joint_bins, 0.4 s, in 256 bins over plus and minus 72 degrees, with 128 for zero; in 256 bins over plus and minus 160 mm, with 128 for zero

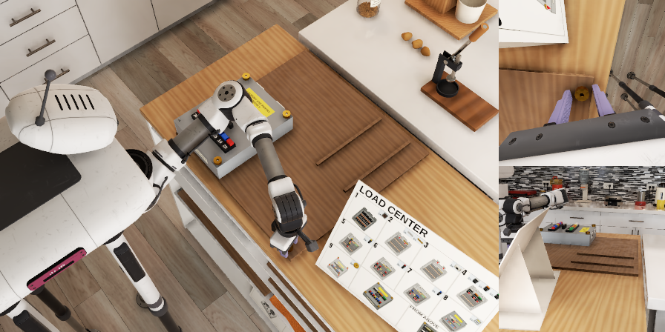R joints -5 108 85 116 71 87 -39, 487 -353 27, 0 0 -100, -95 -31 0, 39. Torso joints 542. Base. Camera 64 -862 1476, 29 46 -84, 79 -61 -6

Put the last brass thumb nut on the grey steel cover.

128 128 128 128 128 128 128 4 128 128 128 128
